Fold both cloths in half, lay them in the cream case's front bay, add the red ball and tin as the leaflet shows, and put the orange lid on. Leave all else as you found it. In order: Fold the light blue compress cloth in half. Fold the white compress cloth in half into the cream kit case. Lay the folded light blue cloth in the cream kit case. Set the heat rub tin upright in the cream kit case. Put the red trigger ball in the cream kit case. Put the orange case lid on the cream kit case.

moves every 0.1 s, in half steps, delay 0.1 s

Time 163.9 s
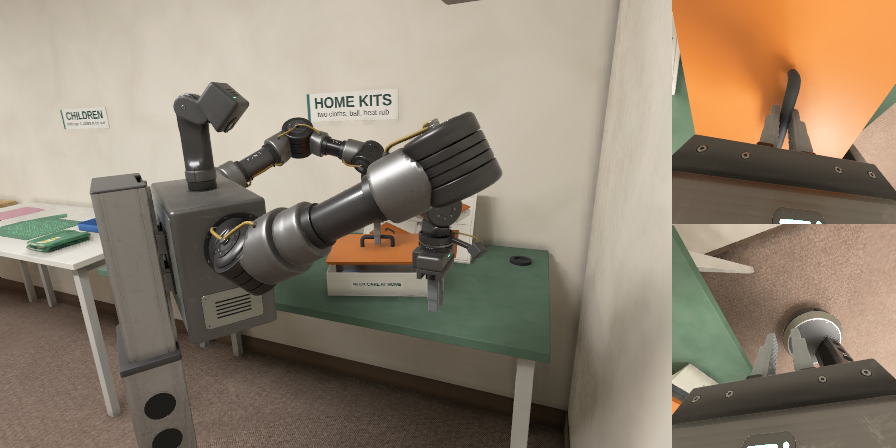C516 R547605443500600500453500412020e537520384 L529615576500600500487500401013e470527586

L502510498
L502522500
L500528500
L500522502
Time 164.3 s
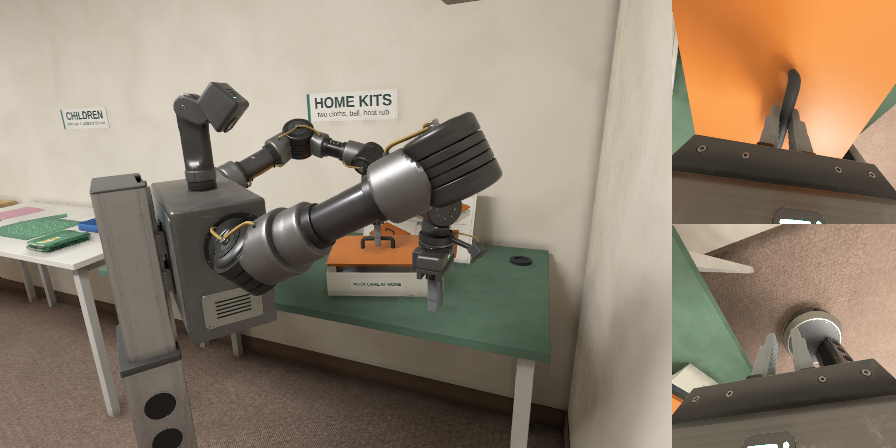C516 R547605443500600500453500412020e537520384 L530618576500600500487500401013e471529586

L498520500
L498518498
L498518498
L500516500
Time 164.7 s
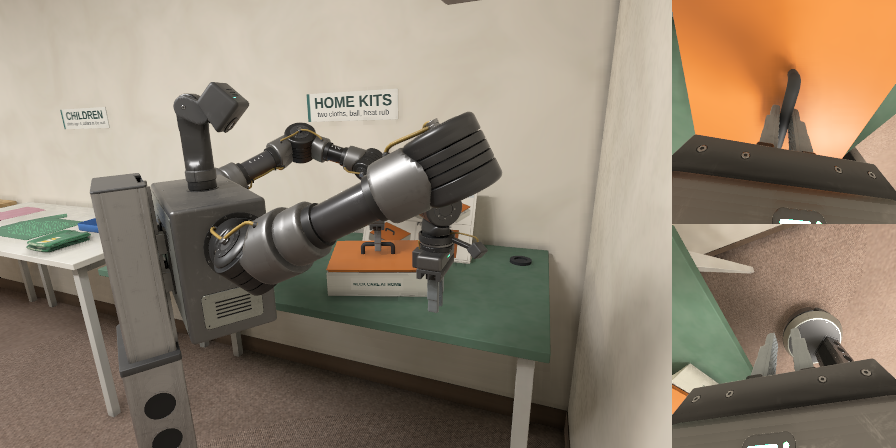C516 R547605443500600500453500412020e537520384 L530622576500600500487500401013e471532587

L500510500
L500506500
hold
hold
